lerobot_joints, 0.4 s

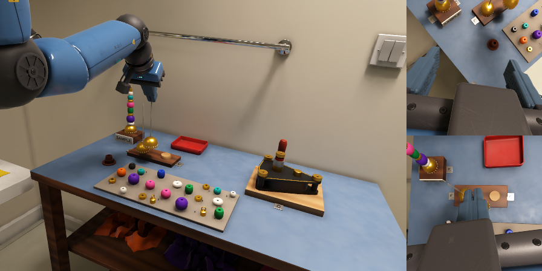R joints -11 0 106 2 -66 -2, 563 -114 221, 62 15 -77, 23 -97 0, 2. L joints 1 -11 119 28 -80 -43, 464 120 239, 45 -45 -77, -70 -71 0, 94. Torso joints 823. Camera -67 -547 399, 86 35 -36, 41 -91 10
{"right_j1.pos": -11.2, "right_j2.pos": -0.3, "right_j3.pos": 105.8, "right_j4.pos": 1.7, "right_j5.pos": -65.9, "right_j6.pos": -2.3, "right_grip.pos": 2, "left_j1.pos": 1.1, "left_j2.pos": -10.5, "left_j3.pos": 119.2, "left_j4.pos": 27.8, "left_j5.pos": -79.9, "left_j6.pos": -43.4, "left_grip.pos": 100, "t1.pos": 823.2}

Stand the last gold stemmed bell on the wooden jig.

{"right_j1.pos": -7.2, "right_j2.pos": 3.6, "right_j3.pos": 97.1, "right_j4.pos": 0.3, "right_j5.pos": -60.6, "right_j6.pos": -0.3, "right_grip.pos": 0, "left_j1.pos": 1.1, "left_j2.pos": -10.6, "left_j3.pos": 119.3, "left_j4.pos": 27.9, "left_j5.pos": -79.9, "left_j6.pos": -43.5, "left_grip.pos": 100, "t1.pos": 823.2}
